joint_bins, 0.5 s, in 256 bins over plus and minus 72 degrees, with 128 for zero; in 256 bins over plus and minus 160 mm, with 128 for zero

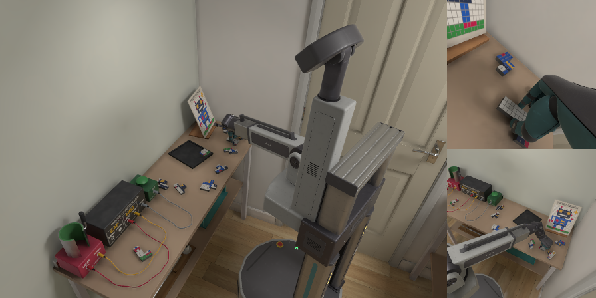R joints 10 77 102 -37 -62 74, 657 -201 18, 0 0 -100, 33 -94 0, 7, tips 15 29 123, 15 66 123, 6 36 87, -9 31 78, -19 33 70. Torso joints 703. Base. Camera -411 1045 1227, 53 -58 -62, -73 -68 1

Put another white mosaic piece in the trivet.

128 130 125 129 127 126 0 129 145 122 130 112 123 128 125 122 129 127 123 130 127 122 128 128 128 128
